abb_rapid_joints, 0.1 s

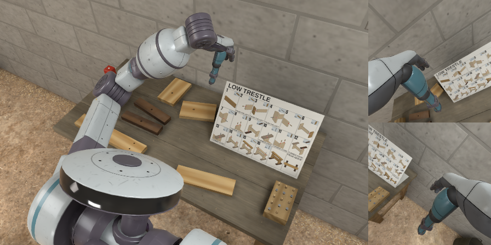R joints 41 95 8 105 97 -74 9, 611 -557 373, -7 3 -100, 99 14 -7, 119, tips 21 -14 152, 30 130 154, 6 130 155. L joints 113 28 -47 104 54 -113 53, 751 77 448, 0 0 -100, -100 0 0, 119, tips 22 14 152, 30 -130 154, 6 -130 154. Torso joints 409. Base. Camera -73 -300 1222, 53 36 -77, 51 -86 -4
T_ROB_R: MoveAbsJ [40.5,95.3,8.2,105.3,97.4,-74.1,9.3], vmax, fine, tool0;
T_ROB_R: g_MoveTo 119.0;
T_ROB_R: Set_thumb [21.3,-13.6,151.9];
T_ROB_R: Set_index [30.0,129.6,153.6];
T_ROB_R: Set_middle [5.7,130.2,154.5];
T_ROB_L: MoveAbsJ [112.6,27.9,-46.8,103.6,54.4,-113.3,53.1], vmax, fine, tool0;
T_ROB_L: g_MoveTo 119.0;
T_ROB_L: Set_thumb [21.5,13.6,151.9];
T_ROB_L: Set_index [29.9,-129.6,153.6];
T_ROB_L: Set_middle [5.8,-130.2,154.5];
Set_torso [409.1];
Set_base [0.0,0.0,0.0];

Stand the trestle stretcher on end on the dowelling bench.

T_ROB_R: MoveAbsJ [45.4,92.2,1.9,105.0,99.1,-75.1,3.4], vmax, fine, tool0;
T_ROB_L: MoveAbsJ [112.8,27.9,-46.8,103.6,54.5,-113.4,53.1], vmax, fine, tool0;
Set_torso [408.0];
Set_base [0.0,0.1,0.0];
